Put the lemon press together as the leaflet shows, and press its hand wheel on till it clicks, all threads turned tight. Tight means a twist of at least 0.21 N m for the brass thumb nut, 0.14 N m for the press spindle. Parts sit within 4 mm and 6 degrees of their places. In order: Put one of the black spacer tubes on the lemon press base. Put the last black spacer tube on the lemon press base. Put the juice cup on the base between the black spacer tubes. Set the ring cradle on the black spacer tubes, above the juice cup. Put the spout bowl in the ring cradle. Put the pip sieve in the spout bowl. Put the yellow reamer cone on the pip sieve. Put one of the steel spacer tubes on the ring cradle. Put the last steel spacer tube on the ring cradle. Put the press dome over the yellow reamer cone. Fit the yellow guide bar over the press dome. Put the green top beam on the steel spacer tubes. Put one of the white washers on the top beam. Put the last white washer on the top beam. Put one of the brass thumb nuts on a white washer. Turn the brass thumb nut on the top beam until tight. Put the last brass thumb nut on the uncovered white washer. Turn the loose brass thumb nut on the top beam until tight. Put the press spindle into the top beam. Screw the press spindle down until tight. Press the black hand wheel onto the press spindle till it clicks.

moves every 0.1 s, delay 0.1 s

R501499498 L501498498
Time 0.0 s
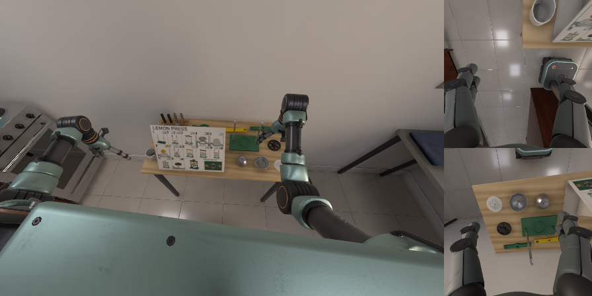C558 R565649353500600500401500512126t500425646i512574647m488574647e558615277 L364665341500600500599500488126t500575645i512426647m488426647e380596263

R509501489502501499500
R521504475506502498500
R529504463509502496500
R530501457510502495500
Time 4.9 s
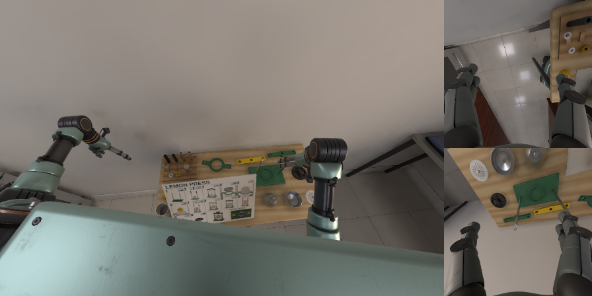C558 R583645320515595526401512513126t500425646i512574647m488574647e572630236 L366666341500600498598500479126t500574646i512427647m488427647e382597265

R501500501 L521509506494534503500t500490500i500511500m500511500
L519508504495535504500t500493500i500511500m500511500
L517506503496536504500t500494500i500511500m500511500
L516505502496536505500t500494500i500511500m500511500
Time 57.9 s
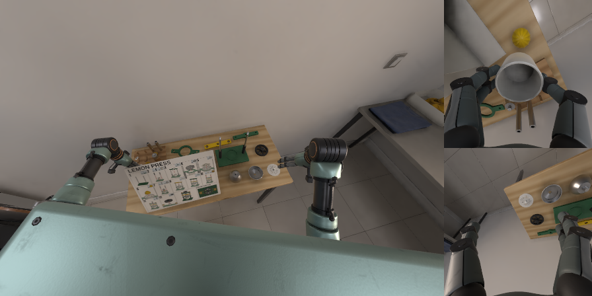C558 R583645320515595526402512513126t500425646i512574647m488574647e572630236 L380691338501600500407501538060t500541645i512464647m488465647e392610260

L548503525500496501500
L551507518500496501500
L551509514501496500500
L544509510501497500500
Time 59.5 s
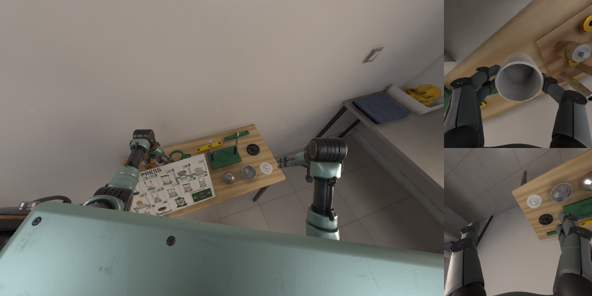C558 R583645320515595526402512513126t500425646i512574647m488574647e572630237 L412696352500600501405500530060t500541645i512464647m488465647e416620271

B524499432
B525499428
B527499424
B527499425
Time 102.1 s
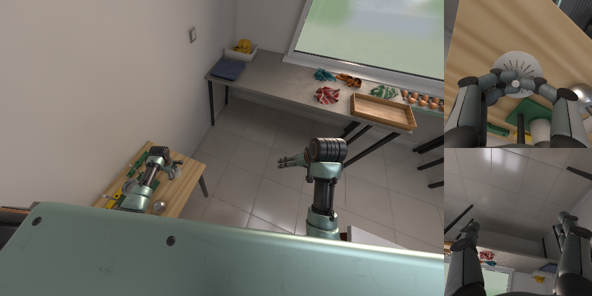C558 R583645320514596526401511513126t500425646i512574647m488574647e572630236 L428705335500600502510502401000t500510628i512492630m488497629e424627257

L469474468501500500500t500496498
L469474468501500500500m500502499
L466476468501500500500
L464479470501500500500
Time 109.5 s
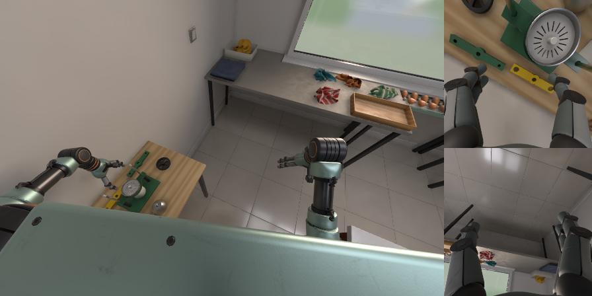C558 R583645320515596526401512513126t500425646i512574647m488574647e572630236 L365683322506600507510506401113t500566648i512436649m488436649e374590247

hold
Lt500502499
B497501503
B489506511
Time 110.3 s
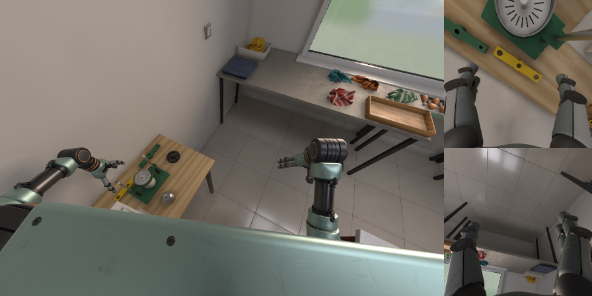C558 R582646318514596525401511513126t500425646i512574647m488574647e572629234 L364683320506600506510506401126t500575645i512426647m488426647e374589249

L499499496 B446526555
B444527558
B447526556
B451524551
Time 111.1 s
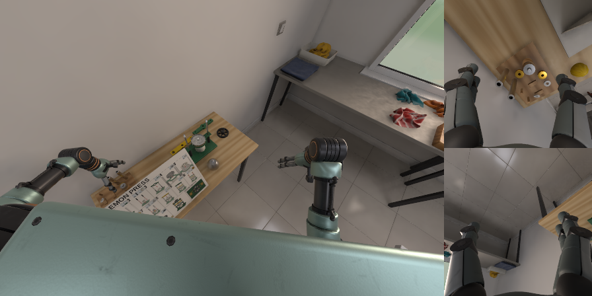C558 R584645321515595526402512513126t500425646i512574647m488574647e575630238 L366683322506600507510506401126t500575645i512426647m488426647e376590251

hold
hold
hold
hold
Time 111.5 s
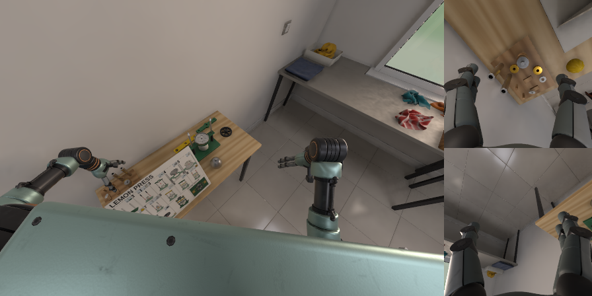C558 R584646320515596526401512513126t500425646i512574647m488574647e573629236 L365683322506600507510506401126t500575645i512426647m488426647e373590247

hold
hold
hold
hold
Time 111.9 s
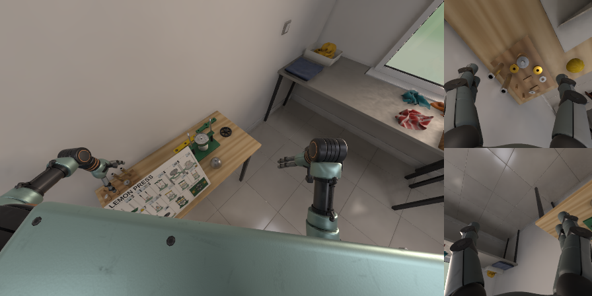C558 R583645320515595526402512513126t500425646i512574647m488574647e573630237 L365683322506600507510506401126t500575645i512426647m488426647e374590248

hold
L502500497t500499500i500501500m500501500
L501506479t500490500i500509500m500510500
L500512459499500501500t500488500i500512500m500512500
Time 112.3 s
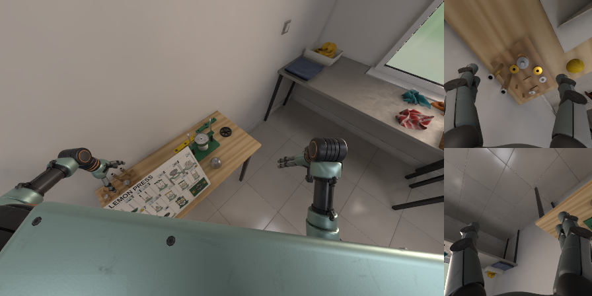C558 R583645320515596526401512513126t500425646i512574647m488574647e572629236 L365684320506600507510506401126t500574645i512427647m488426647e373590246

L500517450498500502500t500489500i500511500m500511500
L501520449498500502500t500492499i500510499m500510499
L503521451498500502500t500494500i500510500m500511500
L504522451497500503500t500494500i500510500m500511500
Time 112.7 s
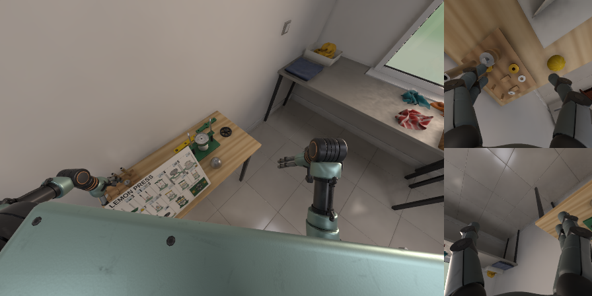C558 R583645320515595526402512513126t500425646i512574647m488574647e572630237 L365692300503600504510504401101t500560645i512442647m488442647e370581240

L505523450497500502500t500494500i500511500m500511500
L505523452498500502500t500493500i500504500m500504500
L504523460t500492500i500504500m500504500
L503520471t500492500i500503500m500503500
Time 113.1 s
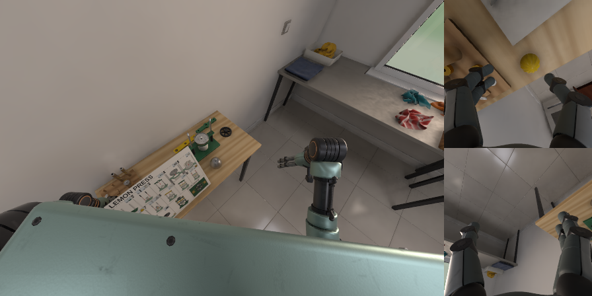C558 R583645320515596526401512513126t500425646i512574647m488574647e572630236 L367703279500600501510501401084t500553646i512452647m488452647e371582230

L501511485499500500500t500501500
L501503495t500501500
Lt500501500i500500499m500500499
Lt500496500i500503500m500503500
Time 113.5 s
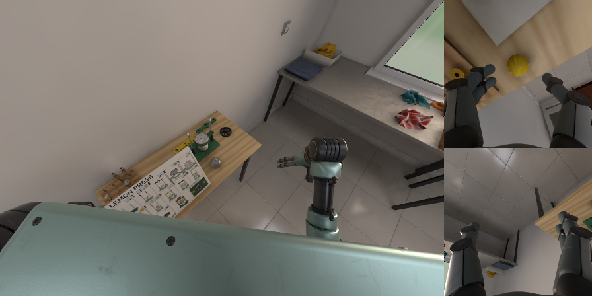C558 R583645320515595526401512513126t500425646i512574647m488574647e572630237 L367708273500600500510500401079t500551646i512454647m488455647e374586225

Li500501500m500501500
Li500502500m500502500
L501500499t500497500i500504500m500504500
L500506499t500496500i500505500m500505500
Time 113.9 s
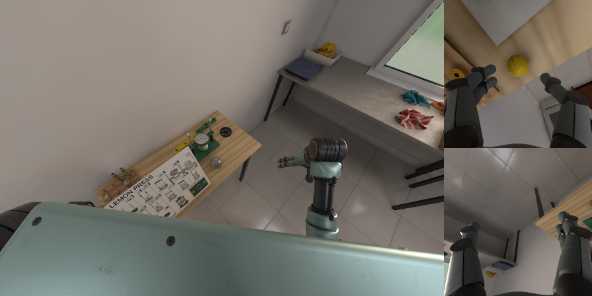C558 R583645320515596526401512513126t500425646i512574647m488574647e572630237 L367708273500600500510500401074t500547646i512456647m488456647e374586225

L500512499i500505500m500505500
L501514500t500496500i500505500m500505500
L501514500t500495500i500505500m500505500
L501514499i500505500m500505500
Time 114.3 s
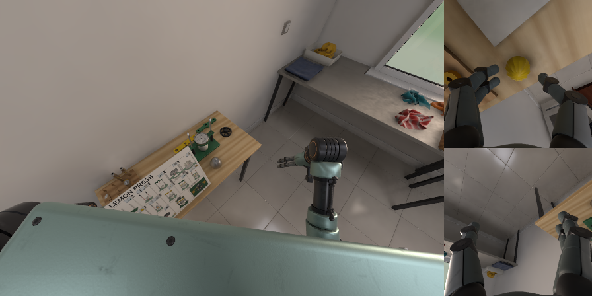C558 R583645320515596526401512513126t500425646i512574647m488574647e572630237 L367713273500600500510500401064t500543646i512462647m488462647e378592224

L501513499t500495500i500505500m500505500
L500511499t500495500i500505500m500505500
L500508500t500495500i500505500m500505500
L501504500t500495500i500505500m500505500
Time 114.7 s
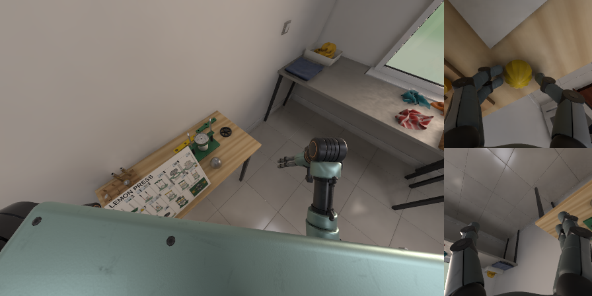C558 R583645320515596526401512513126t500425646i512574647m488574647e572630237 L367719273500600500510500401052t500537646i512467647m488468647e383599224

Lt500495500i500505500m500505500
Lt500495500i500505500m500505500
Lt500499500i500505500m500501500
L500500498t500497499i500502499m500502499
Lt500494498i500504499m500504499
Lt500490498i500506499m500507499
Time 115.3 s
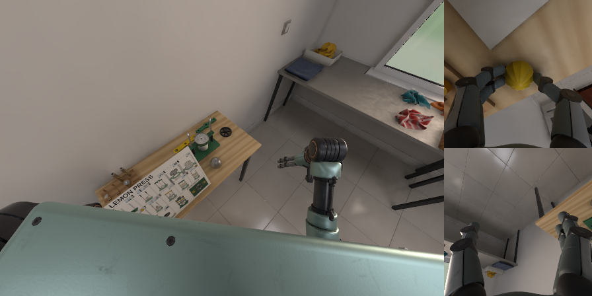C558 R583645320515596526401512513126t500425646i512574647m488574647e572630237 L367719274500600500510500401045t500533646i512471647m488471647e384601225

Li500507499m500507499
L500498500
L500489504m500508498
L501479512t500491498
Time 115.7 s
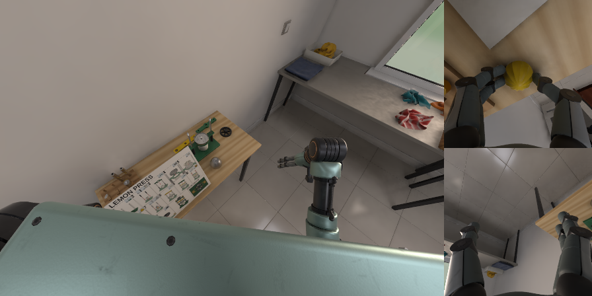C558 R583645320515596526401512513126t500425646i512574647m488574647e572630237 L367719274500600500510500401043t500532645i512471647m488471647e384600225

L503473525
L506472537
L510472545
L514475545
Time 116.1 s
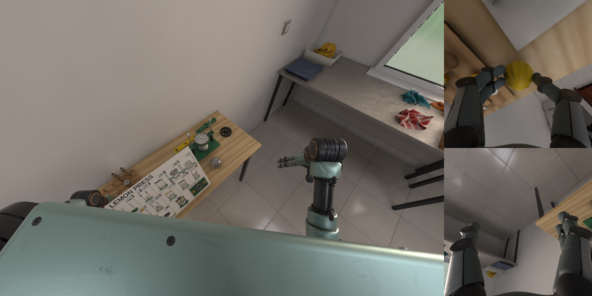C558 R583645320515595526402512513126t500425646i512574647m488574647e572630237 L369708287500600500510500401043t500532645i512472647m488472646e378595229

L521478545
L528482544
L534488539
L538491537501500500500
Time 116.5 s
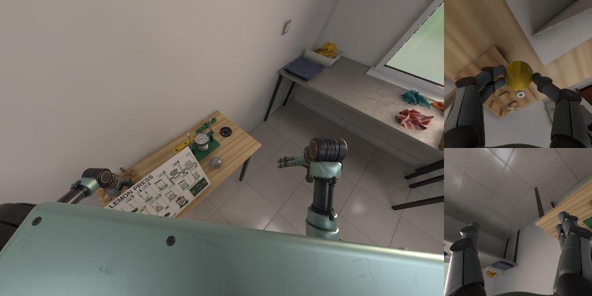C558 R583645320515596526402512513126t500425646i512574647m488574647e572630236 L378699306500600500510500401043t500532645i512472647m488472646e381600237

L541493535
L541493532
L536493528
L527494521
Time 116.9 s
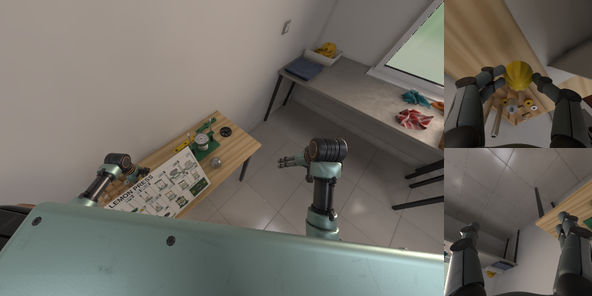C558 R583645320515596526402512513126t500425646i512574647m488574647e572630236 L395697322500600500510500401043t500532645i512472647m488472646e393612245

L514497510
hold
hold
hold
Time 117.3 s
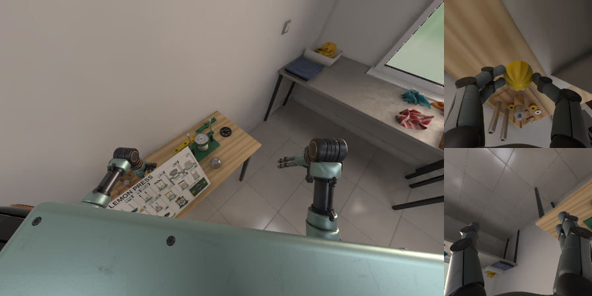C558 R583645320515596526401512513126t500425646i512574647m488574647e572630236 L400696326500600500510500401043t500532645i512472647m488472646e399617249

hold
hold
B504499496
B516496486
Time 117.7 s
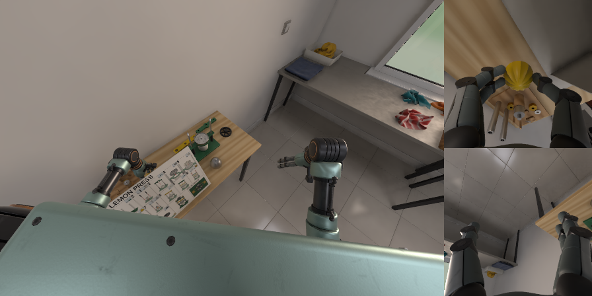C558 R583645320515596526401512513126t500425646i512574647m488574647e572630236 L400696326500600500510500401043t500532645i512472647m488472646e399617249

R501500500 L501499501 B530492474
B541490465
B543489463
B534491470
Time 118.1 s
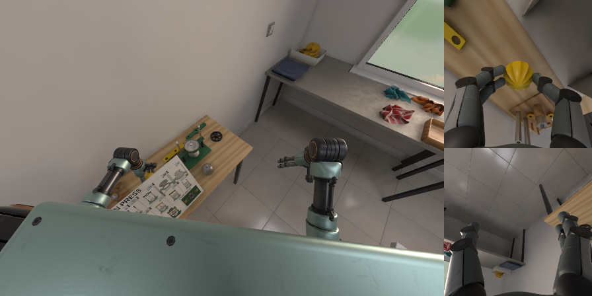C558 R584645321515595526402512513126t500425646i512574647m488574647e572630237 L401696327500600501510501401043t500532645i512472647m488472646e399617247

B519495482
hold
hold
hold
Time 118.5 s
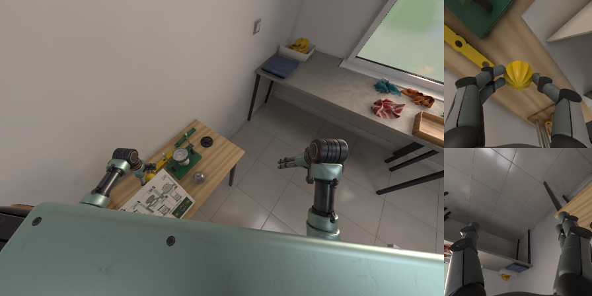C558 R582646318514596526401511513126t500425646i512574647m488574647e571629232 L400696324500600500510500401043t500532645i512472647m488472646e397616245

hold
hold
hold
L502499501
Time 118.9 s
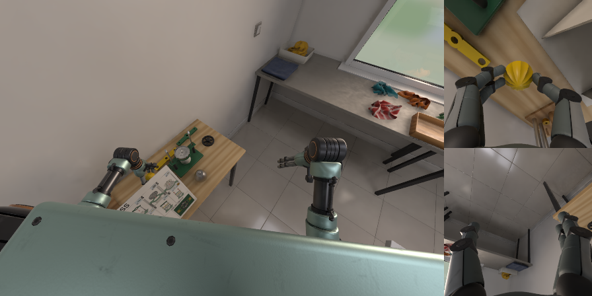C558 R583645320515595526402512513126t500425646i512574647m488574647e572630237 L401696327500600500510500401043t500532645i512472647m488472646e399617249

hold
hold
hold
L501494517
